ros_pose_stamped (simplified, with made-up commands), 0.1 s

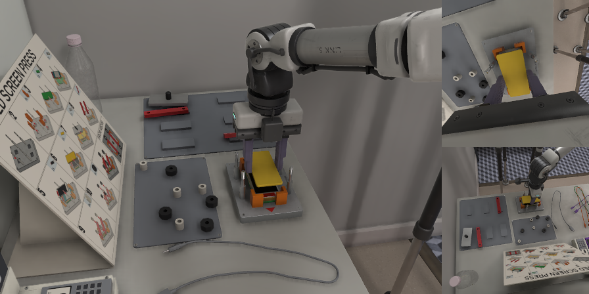R 598 103 814, 0 0 -100, -97 -25 0, 46. Base. Camera 619 706 1268, 8 -82 -57, -100 -10 0
pose: {position: {x: 0.5981, y: 0.1033, z: 0.8144}, orientation: {x: -0.790, y: 0.613, z: 0.001, w: 0.001}}
gripper: {position: 0.0464}
base: {forward: 0.0000, left: 0.0000, turn_left: 0.000}

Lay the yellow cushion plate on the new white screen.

pose: {position: {x: 0.5981, y: 0.1033, z: 0.8104}, orientation: {x: -0.790, y: 0.613, z: 0.001, w: 0.001}}
gripper: {position: 0.0416}
base: {forward: -0.0001, left: 0.0001, turn_left: 0.000}
